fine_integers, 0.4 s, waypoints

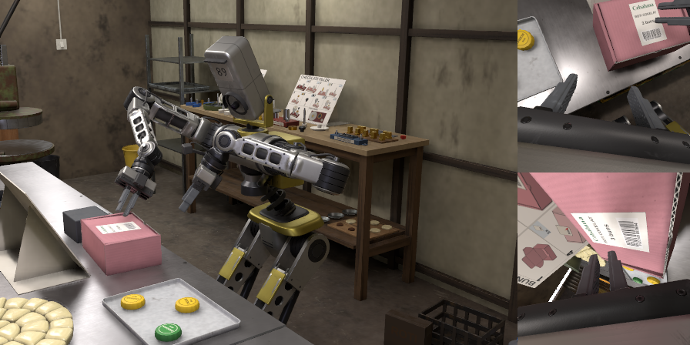R 517 17 138, 65 39 -65, -76 28 -59, 14. L 418 214 195, 47 -33 -82, -57 -82 0, 75. Base. Camera 1215 1656 703, -57 -78 -25, -81 59 0
51742,1659,13826,-15031,17269,-1746,1400,41781,21372,19471,27010,-8530,8549,7492,0,0,0

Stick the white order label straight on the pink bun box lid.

49996,1788,11559,-15028,17278,-1742,1400,41770,21347,19500,27012,-8530,8550,7492,6,1,1
